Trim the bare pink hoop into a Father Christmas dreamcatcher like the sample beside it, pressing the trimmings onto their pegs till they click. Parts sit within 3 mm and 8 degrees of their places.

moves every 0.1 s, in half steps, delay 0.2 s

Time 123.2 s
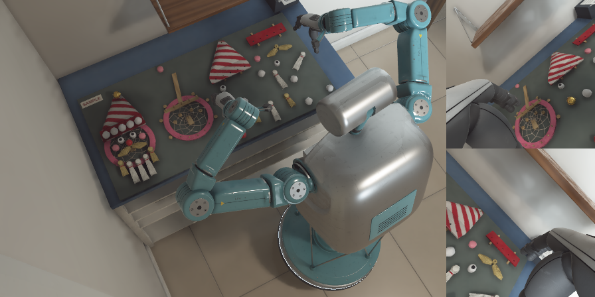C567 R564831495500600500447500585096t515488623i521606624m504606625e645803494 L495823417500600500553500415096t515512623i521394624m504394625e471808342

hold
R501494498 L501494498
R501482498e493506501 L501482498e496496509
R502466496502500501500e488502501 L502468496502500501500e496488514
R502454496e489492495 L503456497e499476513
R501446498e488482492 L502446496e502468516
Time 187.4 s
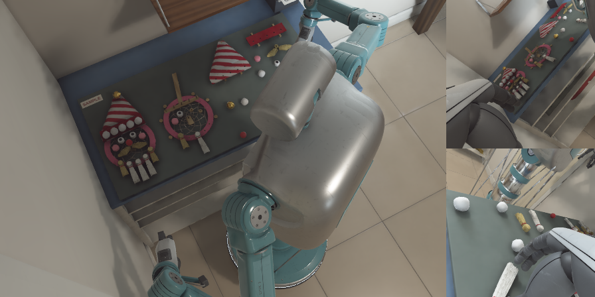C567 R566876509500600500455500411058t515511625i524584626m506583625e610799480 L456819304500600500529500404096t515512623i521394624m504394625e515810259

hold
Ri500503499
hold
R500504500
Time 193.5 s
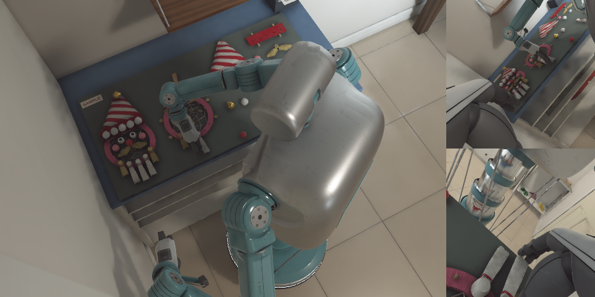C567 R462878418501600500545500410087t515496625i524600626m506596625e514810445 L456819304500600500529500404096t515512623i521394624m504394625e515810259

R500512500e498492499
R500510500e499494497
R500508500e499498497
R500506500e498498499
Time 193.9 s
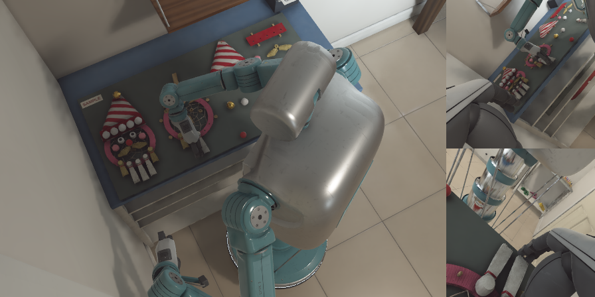C567 R462880418501600500544500410087t515496624i524600626m506596625e513809445 L456819304500600500529500404096t515512623i521394624m504394625e515810259

Re500498500
hold
hold
Rt500503501m500497500
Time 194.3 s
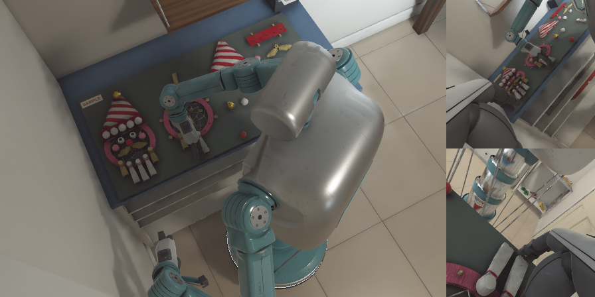C567 R462881418501600500545500410087t515496624i524600626m506596625e512809444 L456819304500600500529500404096t515512623i521394624m504394625e515810259

Rt500501500m500499500
Rt500499500i500501500m500501500
Rt500498500i500502499m500502500
Rt500498500m500502500
Rt500498500m500503500
Rt500496499i500505499m500506500
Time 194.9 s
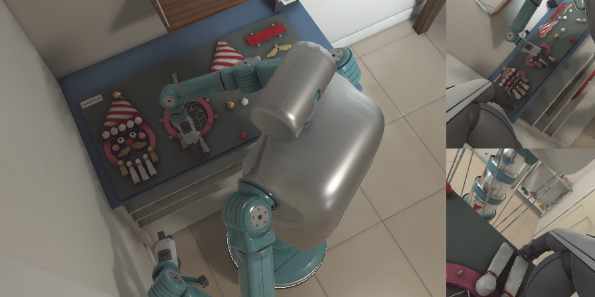C567 R462881418501600500545500410089t515494624i524600626m506597625e512809444 L456819304500600500529500404096t515512623i521394624m504394625e515810259

Ri500507498
hold
Rt501499500i500501500
hold
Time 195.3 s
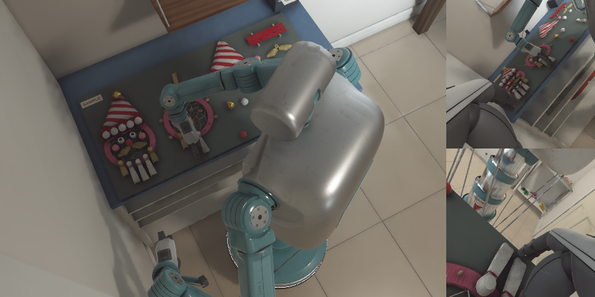C567 R462881418501600500545500410096t514490624i524602625m506603625e512809444 L456819304500600500529500404096t515512623i521394624m504394625e515810259

Ri501500500
R501490503i500501500
R505474504
R523464512
R553468528e559512585
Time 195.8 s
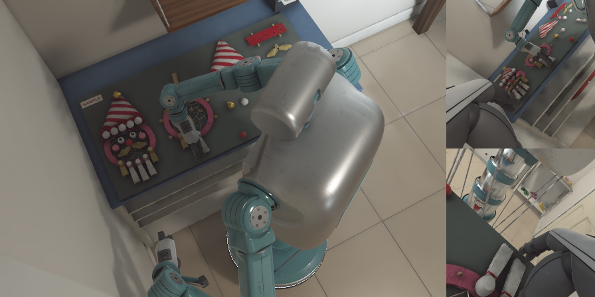C567 R462880418501600500545500411096t515489624i524604625m506604625e513809445 L456819304500600500529500404096t515512623i521394624m504394625e515810259

R581476540500498500500
R593484546
R597490547498498499500
R596490549498498499500
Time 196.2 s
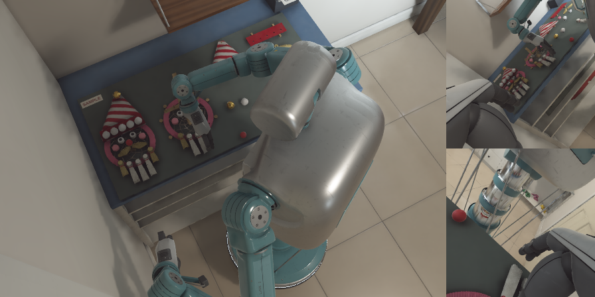C567 R475874425500600501545500411096t515489624i524603625m506604625e523811460 L456819304500600500529500404096t515512623i521394624m504394625e515810259

R596492549
R597494547500496500500
R597496547
R597496547
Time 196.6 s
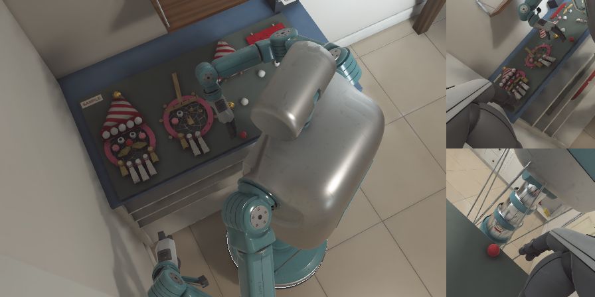C567 R495872435500600500546500411096t515489624i524603625m506604625e543813475 L456819304500600500529500404096t515512623i521394624m504394625e515810259

R596498549499498497500e588472539
R594500548e586466534
R594502548499496497500
R597504547
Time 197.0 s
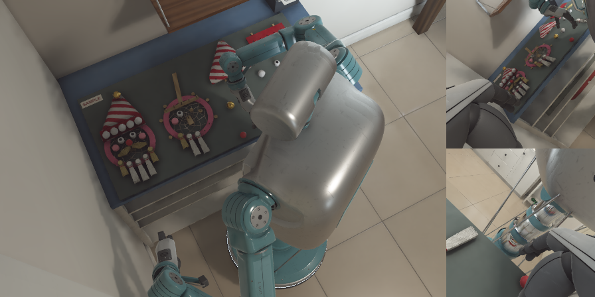C567 R515871445500600500548500412096t515489624i524603625m506604625e563809485 L456819304500600500529500404096t515512623i521394624m504394625e515810259

R596506549500498500500
R596506549500498500500
R593506548
R587504545500498500500
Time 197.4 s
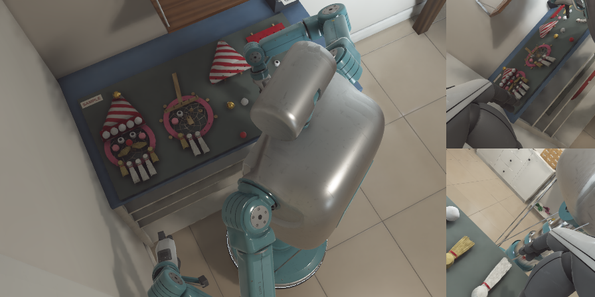C567 R536872455500600500549500413096t515489624i524603625m506604625e581801489 L456819304500600500529500404096t515512623i521394624m504394625e515810259

R570510535
R543520521
R520520509501498498500
R505512504
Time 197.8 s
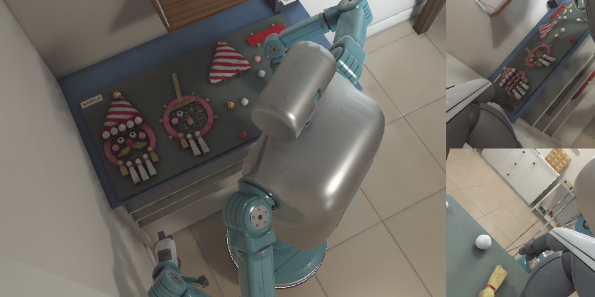C567 R552874463500600500550500414096t515489624i524603625m506604625e596791490 L456819304500600500529500404096t515512623i521394624m504394625e515810259

hold
hold
hold
Rt500505501i500496500m500494500
Rt500510501i500490500m500489500
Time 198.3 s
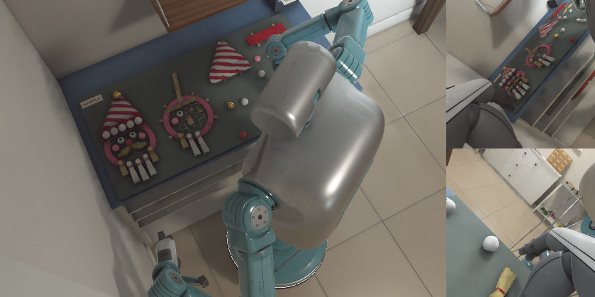C567 R553876464500600500551500414096t515489624i524603625m506604625e596791490 L456819304500600500529500404096t515512623i521394624m504394625e515810259

Rt500506500m500490500
Rt500504500i500495499m500495500
Rt500504500m500498500
Rm500498500
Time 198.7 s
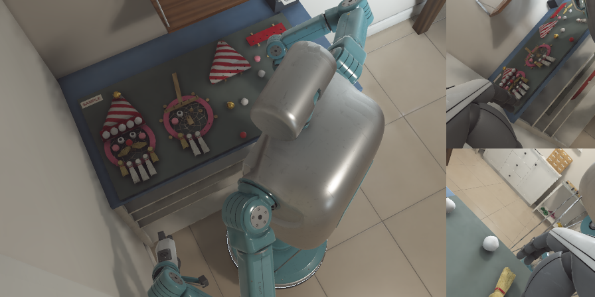C567 R553876464500600500551500414080t516498624i523592626m506593625e596791490 L456819304500600500529500404096t515512623i521394624m504394625e515810259

Rt500507501i500498500m500496500
Rt499500500i500501500m500499500
R500508500t500504500i500499500m500498500
R500522500t500498499i500501499m500502500
R499532502
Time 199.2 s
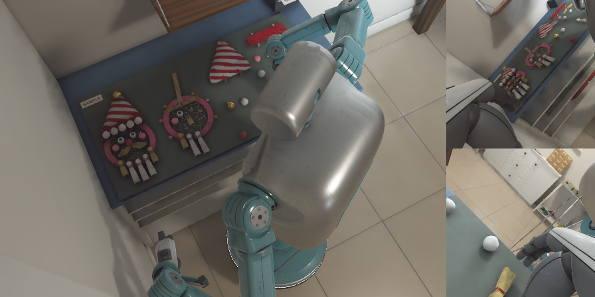C567 R553876464500600500551500414074t515503625i523592626m506590625e596791490 L456819304500600500529500404096t515512623i521394624m504394625e515810259

R499534502
R500526500
R500514500
hold
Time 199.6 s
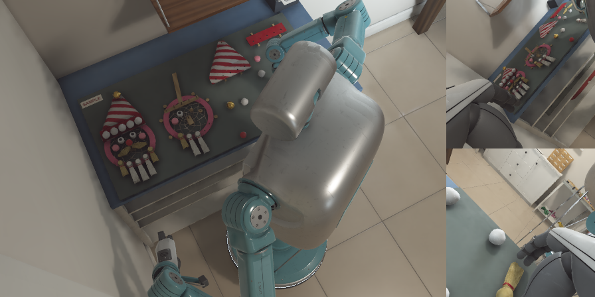C567 R553882464500600500551500414076t515501624i523592625m506592625e595794489 L456819304500600500529500404096t515512623i521394624m504394625e515810259

hold
Rt500504500i500495500m500497500
Rt500507500i500493500m500495500
Ri500493500m500495500
Rt500506500i500493500m500495500
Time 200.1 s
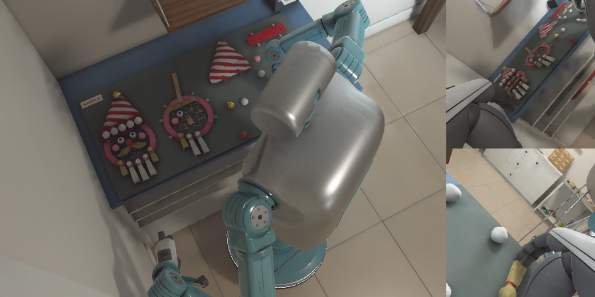C567 R553883464500600500551500414075t515502624i523591625m506592625e594795489 L456819304500600500529500404096t515512623i521394624m504394625e515810259

Rt500505500i500494500m500495500
Rt500505500i500494500m500495500
Rt500500501i500500501m500495500
Rm500495500
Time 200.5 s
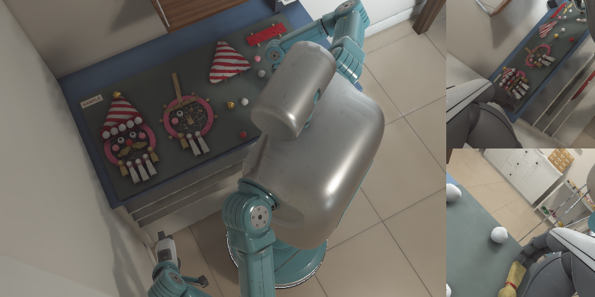C567 R553883464500600500551500414060t515509624i524583625m506585625e594795489 L456819304500600500529500404096t515512623i521394624m504394625e515810259

Rt500504500i500498500m500499500
Rt500510499i500495499m500499499
R500496500t500511499
R496482498i500496500m500497500
R489466495t501508500m500496500
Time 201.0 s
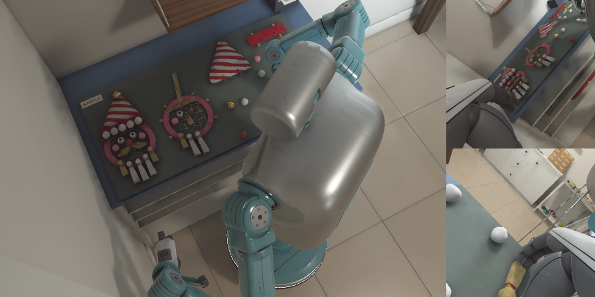C567 R553883464500600500551500414060t515508625i524583626m506583625e594795489 L456819304500600500529500404096t515512623i521394624m504394625e515810259

R467464485i499495500
R443468477500502500500
R418478468498504499500
R404486464e426540498
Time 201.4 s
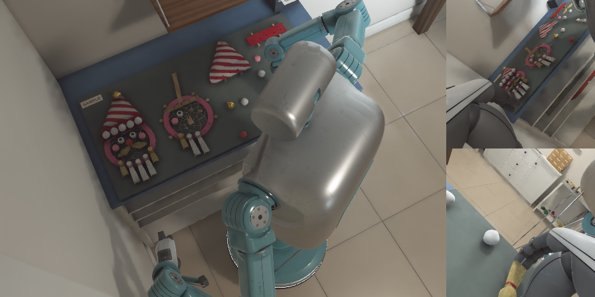C567 R550878463500600500551500414059t515510624i524583625m506584625e594794490 L456819304500600500529500404096t515512623i521394624m504394625e515810259

R398490459500502500500e415542495
R396492458500504500500
R396496458
R396496458500504500500
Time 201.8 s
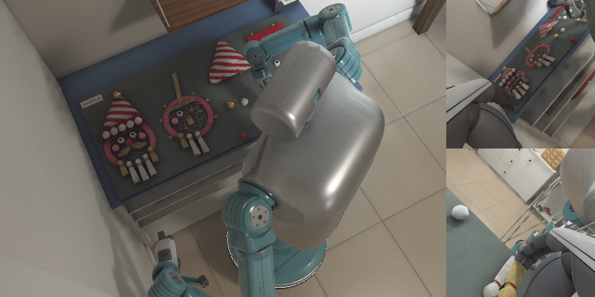C567 R531874456501600500549499413059t515510624i523583625m506583625e580802489 L456819304500600500529500404096t515512623i521394624m504394625e515810259

R396498458
R396500458
R396504458501504503500
R398506459
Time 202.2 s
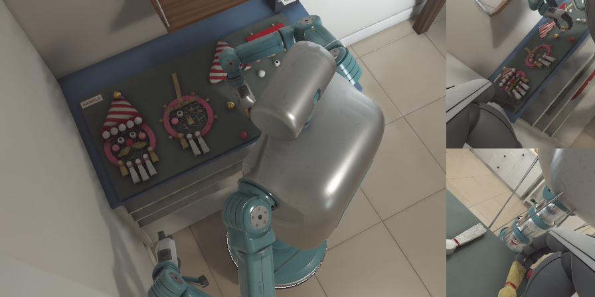C567 R509873447501600500547499412059t515510624i523583625m506583625e560810484 L456819304500600500529500404096t515512623i521394624m504394625e515810259

R401506461500504500500
R411506465
R439514475
R468522488
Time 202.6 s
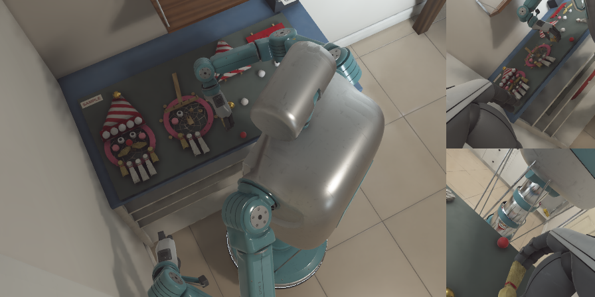C567 R488874439501600500545499411059t515510624i523583625m506583625e540812474 L456819304500600500529500404096t515512623i521394624m504394625e515810259

R488516497501502503500
hold
hold
R500500500
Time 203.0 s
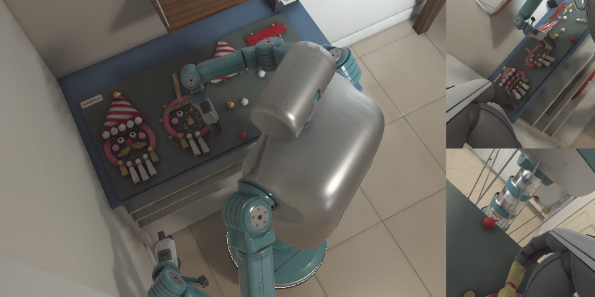C567 R479877435501600500544499410059t515510624i523583625m506583625e531813467 L456819304500600500529500404096t515512623i521394624m504394625e515810259

hold
R500504500
R500508500498498499500
R500510500
R500510500
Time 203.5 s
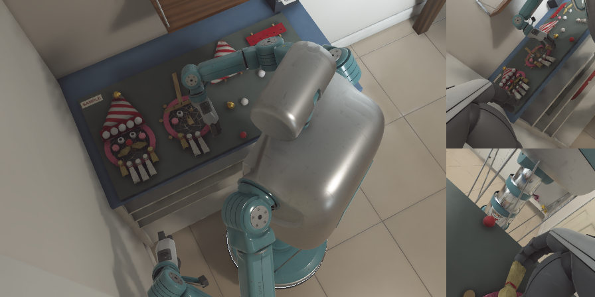C567 R479878435501600500544500410059t515510624i523583625m506583625e531813467 L456819304500600500529500404096t515512623i521394624m504394625e515810259

R500512500
R500512500
R500508500
R500504500
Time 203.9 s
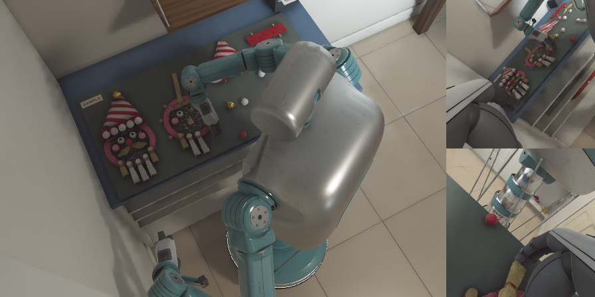C567 R479880435501600499545499411059t515510624i523583625m506583625e530813466 L456819304500600500529500404096t515512623i521394624m504394625e515810259

hold
hold
hold
hold
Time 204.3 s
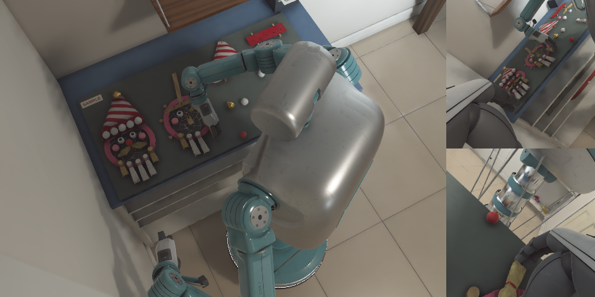C567 R479881435501600499545499411059t515510624i523583625m506583625e530814465 L456819304500600500529500404096t515512623i521394624m504394625e515810259

R502502501
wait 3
Rt500504500i500498500m500498500
Rt500501500i500500501m500499500
Rt500499500i500501500m500501500
Rt500498500i500502500m500502500
Rt500498500m500503500
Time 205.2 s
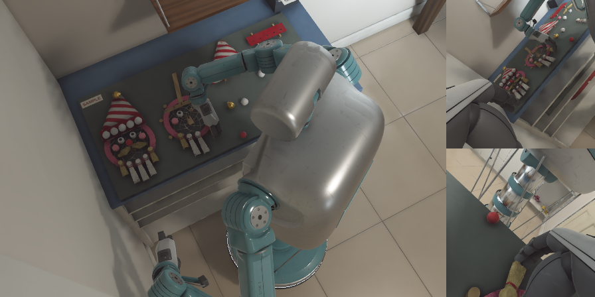C567 R479881435501600499545499411060t515509624i524584626m506584625e530814465 L456819304500600500529500404096t515512623i521394624m504394625e515810259

Rt500497500i500503500m500503500
Rt500491500i500508500m500508500
Rt500484499i500513500m500512500
Rt501481497i500516499m500516500
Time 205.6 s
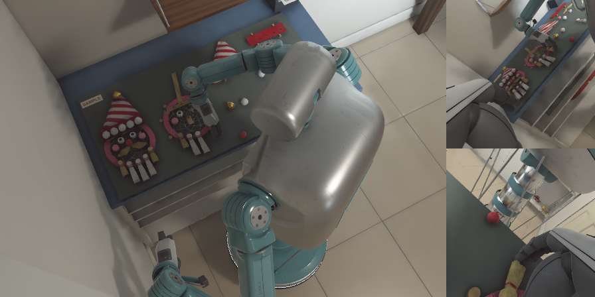C567 R479881435501600499545499411066t515506624i524587626m506587625e530814465 L456819304500600500529500404096t515512623i521394624m504394625e515810259

Rt500489499
Rt500497500
hold
hold
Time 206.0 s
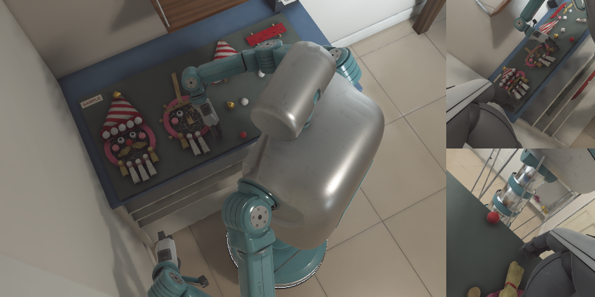C567 R479881435501600499545499411096t515487623i524604625m506604626e530814465 L456819304500600500529500404096t515512623i521394624m504394625e515810259

hold
R504490502
R507470503e508486521
R530460511500502500500
R564466519500504500500
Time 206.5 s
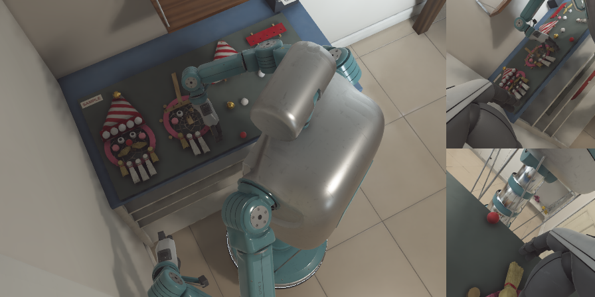C567 R479881435501600499545499411096t515489624i524604625m506605626e531814466 L456819304500600500529500404096t515512623i521394624m504394625e515810259

R594478529500506500500
R606484532500506500500
R608490533
R609494531499504497500
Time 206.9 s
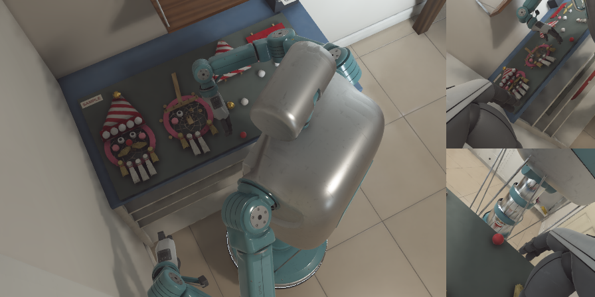C567 R491874439500600500542500409096t515489624i524604625m506605626e544812476 L456819304500600500529500404096t515512623i521394624m504394625e515810259

R610498533498506499500
R610500533500506500500
R608502533500504500500
R603504530500504500500
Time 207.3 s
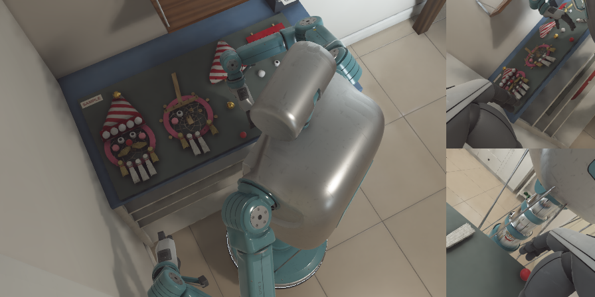C567 R514872446500600500539500408096t515489624i524604625m506605626e567809485 L456819304500600500529500404096t515512623i521394624m504394625e515810259

R583510526
R552520516501502498500
R524520506
R508512501
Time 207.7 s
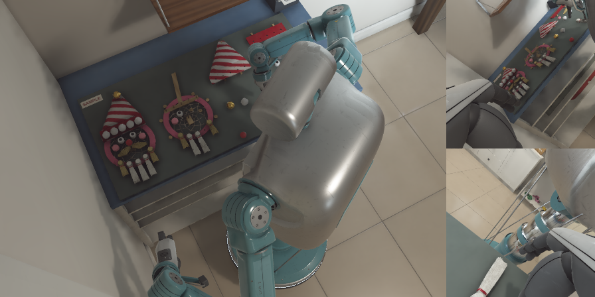C567 R535873452500600500536500407096t515489624i524604625m506605626e586800489 L456819304500600500529500404096t515512623i521394624m504394625e515810259

hold
hold
hold
hold
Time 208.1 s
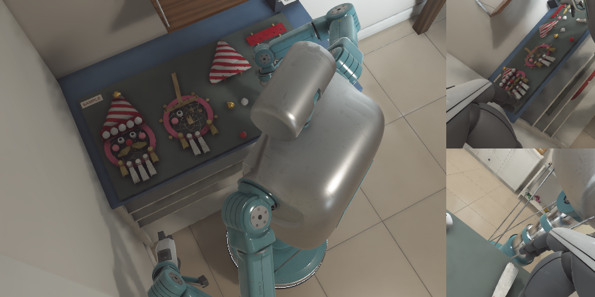C567 R538876453500600500536500407096t515489624i524604625m506605626e588800489 L456819304500600500529500404096t515512623i521394624m504394625e515810259

hold
R498500499
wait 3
R499514502
R497530503497502501500
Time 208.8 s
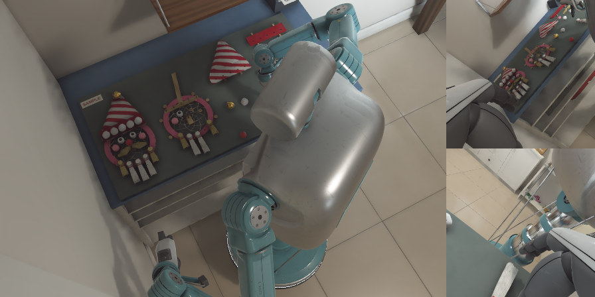C567 R538876453500600500536500407096t515489624i524604625m506605626e588800489 L456819304500600500529500404096t515512623i521394624m504394625e515810259

R497536501
R500532500500500500500
R500520500
hold
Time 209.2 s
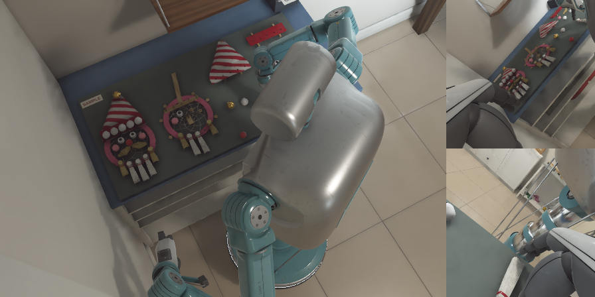C567 R538881453500600499535499406096t515489624i524604625m506605626e587802488 L456819304500600500529500404096t515512623i521394624m504394625e515810259

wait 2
Rt500504501i500493501m500496500
hold
Rt500506501i500494500m500495500
Rt500505500i500496500m500495500
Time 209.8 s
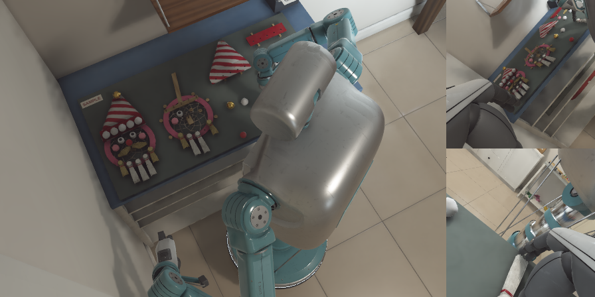C567 R538883453500600500535500406096t515490624i524602625m506604625e587804487 L456819304500600500529500404096t515512623i521394624m504394625e515810259

Ri500496500m500495500
Rt500498500i500501500m500495500
Rm500495500
Rt500503500i500499500m500501500
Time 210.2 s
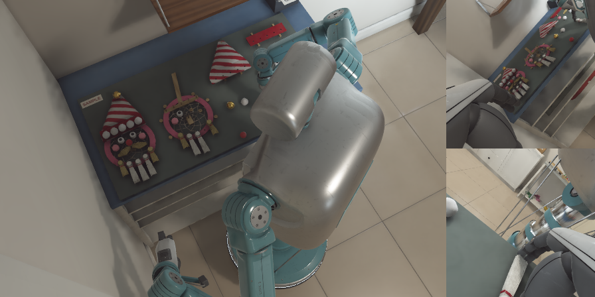C567 R538883453500600500535500406086t515495624i524596625m506597625e587804487 L456819304500600500529500404096t515512623i521394624m504394625e515810259

Rt500510501i500496500m500501500
Rt500512501i500495501m500498500
R498490499t500509501m500495500
R495472498i500494501
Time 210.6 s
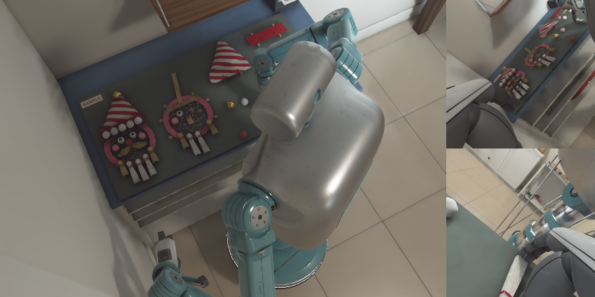C567 R538883453500600500535500406087t515495624i524596625m506596625e587804487 L456819304500600500529500404096t515512623i521394624m504394625e515810259

R478462490t500507501e487488510
R455462478500498500500
R430470467500496500500
R409478459500496500500
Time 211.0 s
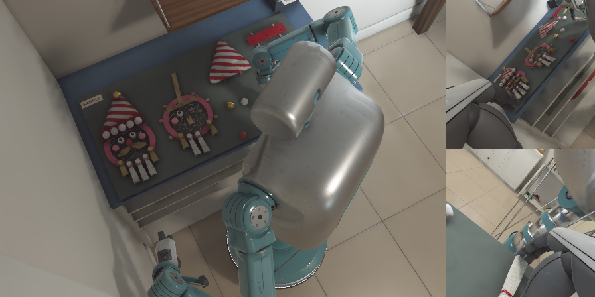C567 R536878452500600500535500406084t515497624i524596626m506596625e586802488 L456819304500600500529500404096t515512623i521394624m504394625e515810259

R398484455498496499500
R395488451498494499500
R397492452500494500500
R397494452
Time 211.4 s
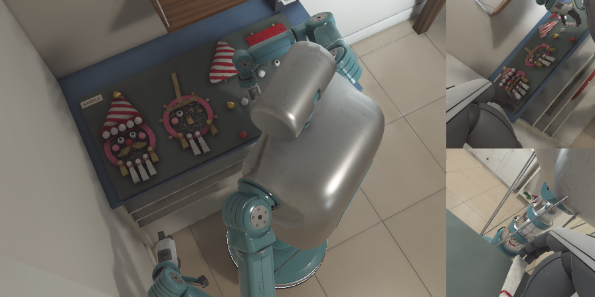C567 R521874446500600500538500407084t515496624i524595626m506596625e570808486 L456819304500600500529500404096t515512623i521394624m504394625e515810259

R394496453500496500500
R394498453499494502500
R400502454501494503500
R411508458502496501500
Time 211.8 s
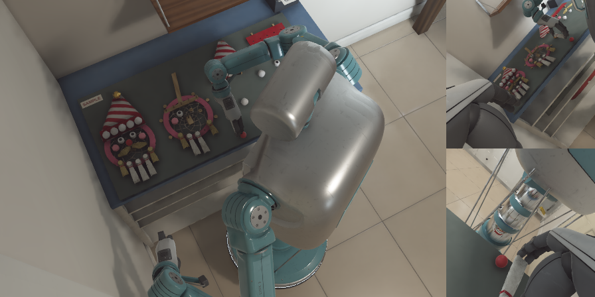C567 R496872434501600499541499409084t515496624i524595626m506596625e548813477 L456819304500600500529500404096t515512623i521394624m504394625e515810259

R435518469
R465530485
R486528496
R497516501
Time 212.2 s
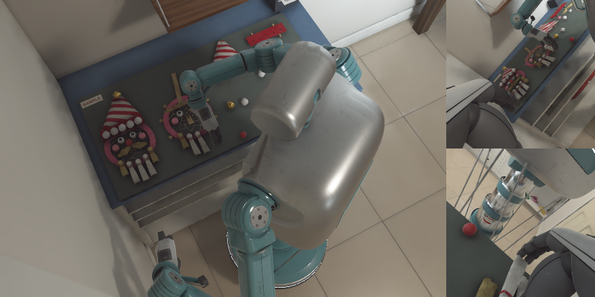C567 R478874426501600499544499410084t515496624i524595626m506596625e529813465 L456819304500600500529500404096t515512623i521394624m504394625e515810259

hold
R500500500
hold
R500500500
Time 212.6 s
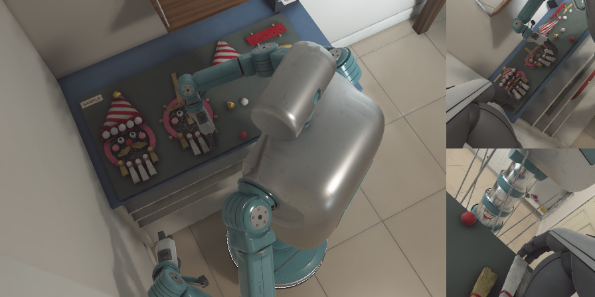C567 R476878425501600500544499410084t515496624i524595626m506596625e527814462 L456819304500600500529500404096t515512623i521394624m504394625e515810259

R500504500500498500500
R500508500
R500512500500498500500
R500512500
R500512500t501508501i499496500
